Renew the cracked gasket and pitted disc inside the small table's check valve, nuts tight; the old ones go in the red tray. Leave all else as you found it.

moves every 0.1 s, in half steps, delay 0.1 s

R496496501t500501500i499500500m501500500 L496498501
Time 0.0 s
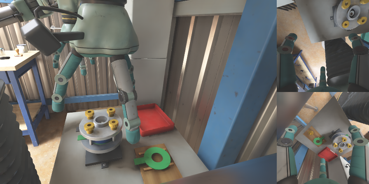C526 R490532303500600500444500583142t500418647i571541647m429541647e450462245 L444541388500600500556500417142t500582647i571459647m429459647e390489433

Rt500509500i492496500m508496500 L488498511500498500500
Rt500512500i490494500m510494500 L476498526500496500500
Rt500511500i491494500m509494500 L460498550500492500500
Rt500508499i491495499m509495499 L442498571500490500500
Rt500506500i491495500m509495500 L427498591500486500500
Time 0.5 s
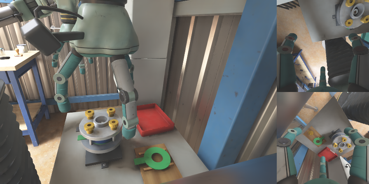C526 R490532303500600500444500583122t500431647i560535647m440535647e450462245 L441541392500600500558500419142t500582647i571459647m429459647e387489436

Rt500505500i491495500m509495500 L416498602500484500500
Rt500506500i490494500m510494500 L413498607500484500500
R498498499t500507500i490494500m510494500 L412496609500484500500
Rt500508500i490494500m510494500 L415496606500484500500
Rt500508500i490494500m510494500 L420498599500484500500
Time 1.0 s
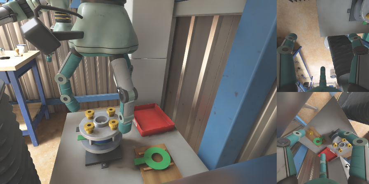C526 R489532303500600500444500583094t500441647i546526647m454526647e450462245 L425541413500600500566500425142t500582647i571459647m429459647e368490449

Rt500508500i490494500m510494500 L431498584500486500500
Rt500508500i490494500m510494500 L444498565500490500500
Rt500508500i489494500m511494500 L462498542
Rt500511500i490494500m510494500
Rt500512500i495497500m505497500
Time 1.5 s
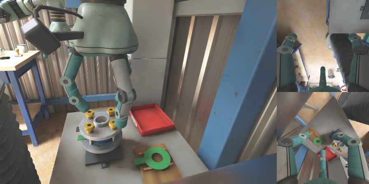C526 R489532303500600500444500583063t500453647i531518647m469518647e450462245 L413541428501600499572499431142t500582647i571459647m429459647e350492456

Rt500512500i496498500m504498500
Rt500512500
Rt500510497i484491494m516491494
Rt500503500i499499500m501499500
Rt500508498i491495497m509495497
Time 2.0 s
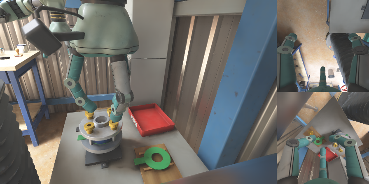C526 R490532303500600500444500583034t500471645i520512645m480512645e450462246 L413541428500600500572500431142t500582647i571459647m429459647e349492457

R494496498t500500501i507504502m493504502 L496496499
R494494498t500499501
hold
L496496499
hold
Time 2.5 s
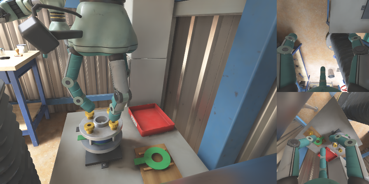C526 R489532303500600500444500583041t500471647i525514646m475514646e449462245 L413541428500600500572500431142t500582647i571459647m429459647e349492457

hold
R497492501 L497492501
R498480499e504482506 L497480501e506486500
R496464499e504466506 L498464499e506470500
R496452499e505454504 L496452499e506458500
R496456499e505456504 L496456499e506458500
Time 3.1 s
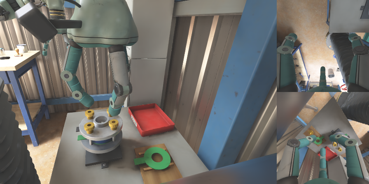C526 R489528303500600500444500583042t500471647i525515646m475515646e449460245 L413537429500600500572500431142t500582647i571459647m429459647e349490457

R498468499 L496470499
R498484499
hold
hold
L498496499 B501502500
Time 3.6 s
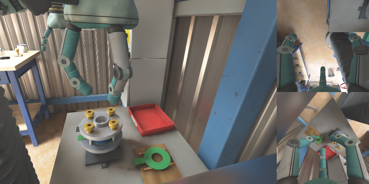C526 R489524303500600500444500583042t500471647i525515646m475515646e449454245 L413533428500600500572500431142t500582647i571459647m429459647e349484457

B505509500
B510520499
B516532498
B521542498
B526550498
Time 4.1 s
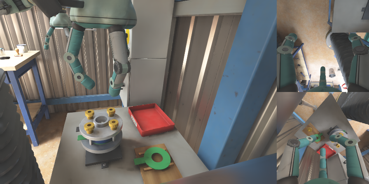C526 R488524312500600501445499583042t500471647i525515646m475515646e448454254 L412532438500600500572500430142t500582647i571459647m429459647e348485465

B528555497
B529556497
B528555497
B526551498
B523545498
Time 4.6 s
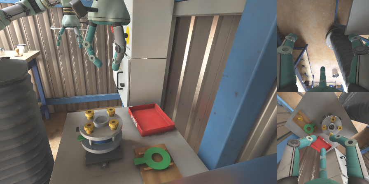C526 R484524346500600500445500584042t500471647i525515646m475515646e444454285 L409533472500600500571500430142t500582647i571459647m429459647e346484497

B519536498
B513526499
B507514500
L500494487502500501500
hold
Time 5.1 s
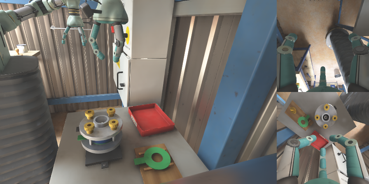C526 R482524362500600500446500584042t500471647i525515646m475515646e441454303 L407533489500600499571499430142t500582647i571459647m429459647e344484517

hold
hold
hold
hold
hold
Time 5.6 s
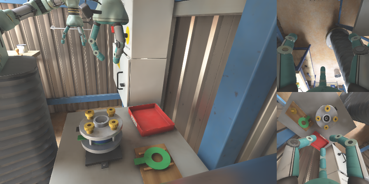C526 R482524360500600500446500584042t500471647i525515646m475515646e441454303 L408533487500600500571500429142t500582647i571459647m429459647e345484516

hold
hold
hold
hold
hold
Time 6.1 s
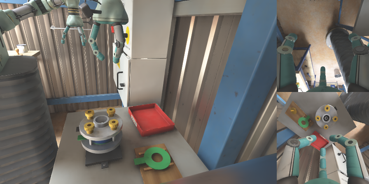C526 R482524360500600500446500584042t500471647i525515646m475515646e441454303 L408533487500600500571500429142t500582647i571459647m429459647e344484517

hold
E491500
E468499
E436499
E410499
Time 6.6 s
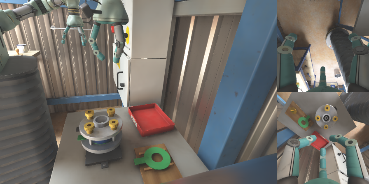C526 R482524361500600500446500584042t500471647i525515646m475515646e441454304 L408533487500600500571500429142t500582647i571459647m429459647e345484516

E400499
E413499
E443499
hold
hold
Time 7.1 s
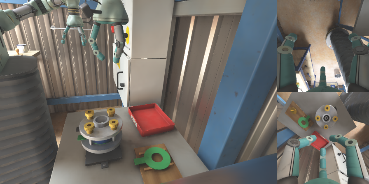C526 R482524361500600500446500584042t500471647i525515646m475515646e441454304 L408533487500600500571500429142t500582647i571459647m429459647e345484516

hold
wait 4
R497496497
R498496492500502500500
R499494484500506498500
R498494474500510498500
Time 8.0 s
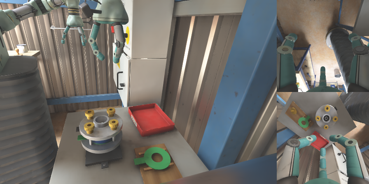C526 R482524360500600500446500584042t500471647i525515646m475515646e441454303 L408533487500600500571500429142t500582647i571459647m429459647e345484517

R498492464499514496500
R498492453499518496500
R498490445499522496500
R497492437500524498500
R495494429500528498500
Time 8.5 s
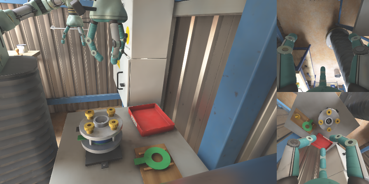C526 R482523352502600500456501590042t500471647i525515646m475515646e438455298 L408533487500600500571500429142t500582647i571459647m429459647e345484517

R494498424502530498500
R489502419502534498500
R486506415502536498500
R481510414504536499500
R478516417504538501500
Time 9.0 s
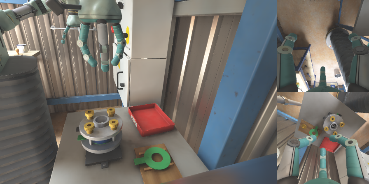C526 R481523336504600501477500597042t500471647i525515646m475515646e431458286 L408533487500600500571500429142t500582647i571459647m429459647e345484517

R474524420505538503500
R471532424505538505500
R469540431508538507500e467554442
R466546438508538507500e471564443
R464552448508536509500e478572445
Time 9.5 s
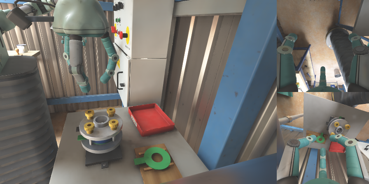C526 R476529321502600505504495600042t500471647i525515646m475515646e422467273 L408533487500600500571500429142t500582647i571459647m429459647e345484517

R465556461508534509500e486576452
R465560473508530510500e493582457
R466564487509528512500e500584463
R469564499507524513500e508586470
R472564510507522513500e516586478
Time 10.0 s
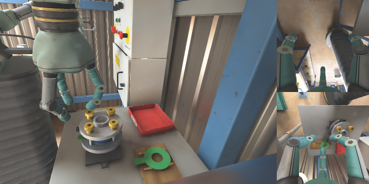C526 R470542314497599512527490596042t500471647i525515646m475515646e417482262 L408533487500600500571500429142t500582647i571459647m429459647e345484516

R474560520504520511500e521586485
R475556528504516511500e527582492
R477552536502514510500e533578499
R481546543500510508500e540574506
R483540547499508506500e544564513
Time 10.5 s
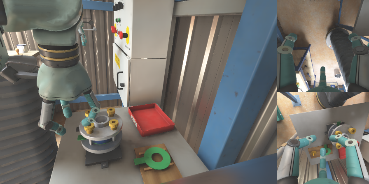C526 R465554318491598516540489591042t500471647i525515646m475515646e420499259 L408533487500600500571500429142t500582647i571459647m429459647e345484517

R486532550497506505500e549556518
R488526550497506503500e550548522
R490520549494504501500e550538524
R492516547494504499500e548528524
R493510544493502497500e549520528
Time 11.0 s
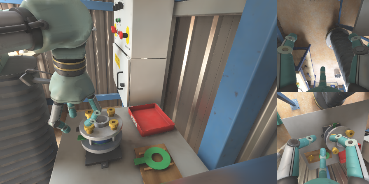C526 R463561328488598514544492590042t500471647i525515646m475515646e429510262 L408533487500600500571500429142t500582647i571459647m429459647e345484516

R495506542493502495500e545514529
R496502538490502494500
R497498533490502494500
R498496529490502492500
R500494527492502491500e535500529
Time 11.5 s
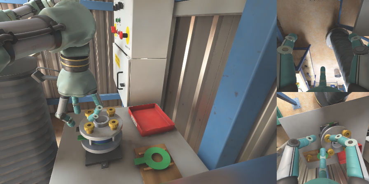C526 R463562336491599508545497589042t500471647i525515646m475515646e437513267 L408533487500600500571500429142t500582647i571459647m429459647e345484516

R499492523492502491500e530498526
R500490518492502491500e527488523 Le502498500
R499492515492502493500e521488520
R501490512494502493500e518488519
R500490510494502493500e516488517
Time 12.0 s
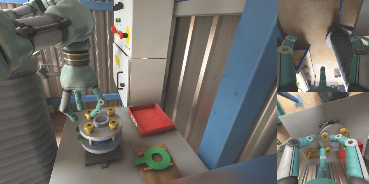C526 R463561340497600503546499589042t500471647i525515646m475515646e443512272 L408533487500600500571500429142t500582647i571459647m429459647e345484517

R499492506495502495500e512488516
R499494504
hold
hold
R498496500500500498500
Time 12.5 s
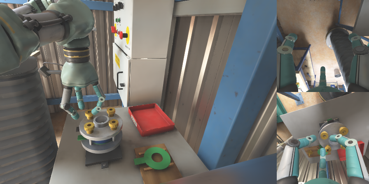C526 R464561341499600500547500588042t500471647i525515646m475515646e445510273 L408533487500600500571500429142t500582647i571459647m429459647e345484516

hold
hold
R498500502500498500500
R501514506500488500500
R506532507500478500500
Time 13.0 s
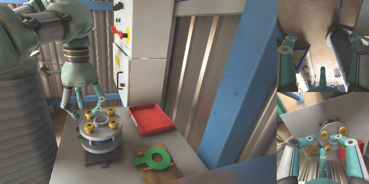C526 R464561341500600500546500589042t500471647i525515646m475515646e445510274 L408533487500600500571500429142t500582647i571459647m429459647e345484516

R506548509500474500500
R506558507500476500500
R503554505500484500500
R500548502
R498536500
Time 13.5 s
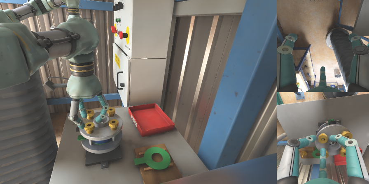C526 R465571342500600500533500594042t500471647i525515646m475515646e446512275 L408533487500600500571500429142t500582647i571459647m429459647e345484516

R498526500
hold
hold
R496500501
hold
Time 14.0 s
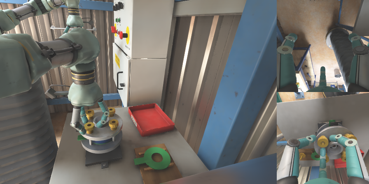C526 R466575343500600500532500595042t500471647i525515646m475515646e447513275 L408533487500600500571500429142t500582647i571459647m429459647e345484516

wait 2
Rt500509500i494496500m506496500
Rt500502500i498499500m502499500
Rt500507497i492495497m508495497
Rt500506500i496498500m504498500
Rt500504501
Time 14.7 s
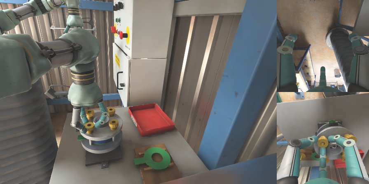C526 R465575343500600500532500595030t500477645i520511645m480512645e447513275 L408533487500600500571500429142t500582647i571459647m429459647e345484516

Rt500499500i500500501m501500500
R498498500t500504497i492495496m508495496
Rt500510494i486492492m515491492
Rt500511495
Rt500507497i490494495m511495495
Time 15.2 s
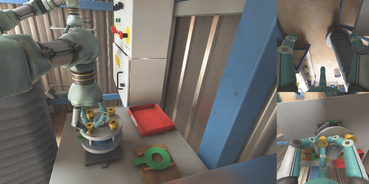C526 R466576343500600500532500595026t500479645i518510645m481510645e447513275 L408533487500600500571500429142t500582647i571459647m429459647e345484516

R498496498500474500500t500507497i491495496
R498496498500430500500
R498496500500388500500m510494495
R498496500500362500500
R498496500500352500500
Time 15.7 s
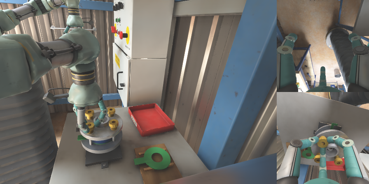C526 R466576343500600500494500600027t500479645i518511645m481511645e447513275 L408533487500600500571500429142t500582647i571459647m429459647e345484516

R498496500502348500500
R498496500502346500500
R498496500502346500500i490494495e503492503 Le504500499
R496498501500346498500t500509496i489493494m512494494
R496498501500346498500t500510495i487492493m514493493
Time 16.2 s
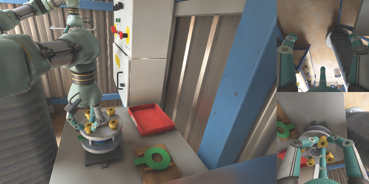C526 R466575342499600500410499544027t500479645i518510645m481511645e446513275 L408533487500600500571500429142t500582647i571459647m429459647e345484516

R496498501500346498500t500507497i491494495m510495495
R496496501500346500500
R498496500500346500500t500508497i489495495m510494495
R498496500500348500500i490495496m509495496
R496498501500348500500
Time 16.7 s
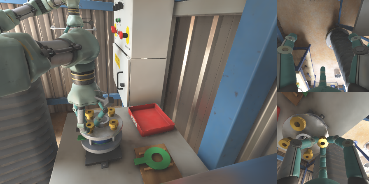C526 R466575342500600500418500443026t500478645i518510645m482511645e446512275 L408533487500600500571500429142t500582647i571459647m429459647e345484516

R496498501500348500500t500507497e503492503
R496498501500346500500t500508497i489494495m510494495
R496498501500346500500
R496498501500346500500t500509496i487493494m512492494
R496498501500346500500t500508497i489494495m510493495
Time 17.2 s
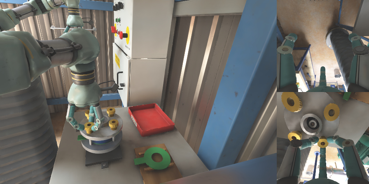C526 R466575343500600500509500400026t500479645i518511645m482511645e447511275 L408533487500600500571500429142t500582647i571459647m429459647e345484517

R496498501500346500500t500509496i487492493m512492494
R496498499500346500500t500510495i486491492m514491493
R496498499500348500500t500511495i485491492m515491492
R496498499500348500500e503492503 Le503500497
R496498501500348500500
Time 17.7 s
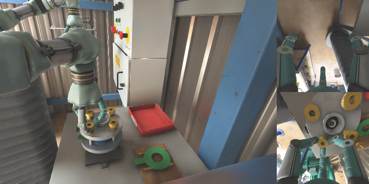C526 R466575343500600500591500459026t500479645i518510645m482511645e447511275 L408533487500600500571500429142t500582647i571459647m429459647e345484517

R496496501500346500500
R496498501500372500500
R496498501500416500500
hold
hold
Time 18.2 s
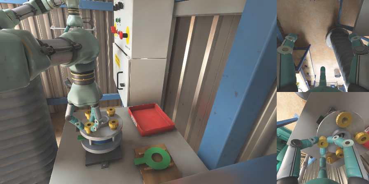C526 R466575343500600500590500543026t500479645i518511645m481511645e447511275 L408533487500600500571500429142t500582647i571459647m429459647e344484516

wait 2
Rt500508497i489493495m512493495
Rt500503499i496497498m504498498
Rt500499500i501500500m499500500
Rt500498500i502501500m498501500
Rt500497500i503501500m498501500
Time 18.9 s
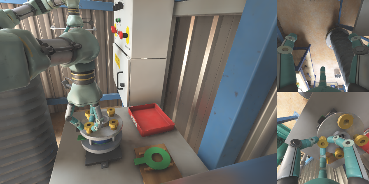C526 R465575343500600500589500546029t500478645i519511645m480512645e447510275 L408533487500600500571500429142t500582647i571459647m429459647e344484516

Rt500496500i503502500m497501500
Rm498501500
Ri502501500m498501500
Rt500497501i503501501m498502501
Rt500497501i503502501m498502501
R498496498500504500500t500497501i503502501m498502501
R498496498500514500500t500498501
